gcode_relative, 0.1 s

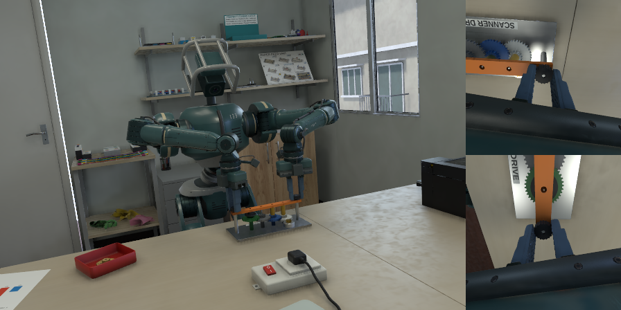R 504 -88 847, 0 0 -100, 97 25 0, 25. L 504 131 846, 0 0 -100, 16 99 0, 23. Base. Camera 1727 -459 1233, -94 29 -17, 31 94 -10

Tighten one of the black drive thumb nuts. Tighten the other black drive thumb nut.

T1 G91 G1 X-0.8 Y-0.3 Z0.0 A0.0 B0.0 C-2.2 S12.4
T2 G91 G1 X-0.6 Y0.8 Z0.0 A-0.1 B-0.6 C-2.1 S12.0
